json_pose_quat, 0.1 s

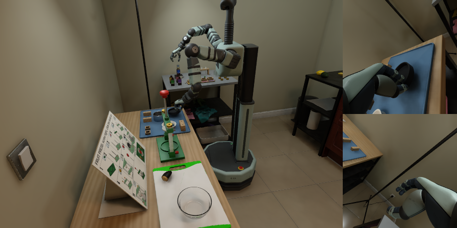R 466 -235 1153, 6 10 -99, 98 16 7, 40, tips 12 13 104, 20 66 105, 6 66 105, -8 34 55. L 442 270 891, 14 -7 -99, -89 42 -15, 0, tips 13 -33 104, 19 -45 106, 5 -45 106, -8 -34 50. Base. Camera 382 1584 1529, 8 -89 -45, -100 -5 -7
{"right": {"position": [0.466, -0.235, 1.153], "rotation": [0.011, -0.645, -0.762, -0.055], "gripper": 0.040, "thumb": [0.012, 0.013, 0.104], "index": [0.020, 0.066, 0.105], "middle": [0.006, 0.066, 0.105], "ring": [-0.008, 0.034, 0.055]}, "left": {"position": [0.442, 0.270, 0.891], "rotation": [0.039, -0.532, 0.843, -0.066], "gripper": 0.000, "thumb": [0.013, -0.033, 0.104], "index": [0.019, -0.045, 0.106], "middle": [0.005, -0.045, 0.106], "ring": [-0.008, -0.034, 0.050]}, "base": [0.000, 0.000, 0.000]}

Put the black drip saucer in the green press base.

{"right": {"position": [0.466, -0.236, 1.153], "ring": [-0.008, 0.034, 0.056]}, "left": {"position": [0.436, 0.299, 0.911], "rotation": [0.043, -0.583, 0.809, -0.063], "thumb": [0.014, -0.050, 0.097], "index": [0.017, -0.036, 0.102], "middle": [0.004, -0.036, 0.101], "ring": [-0.009, -0.035, 0.049]}}
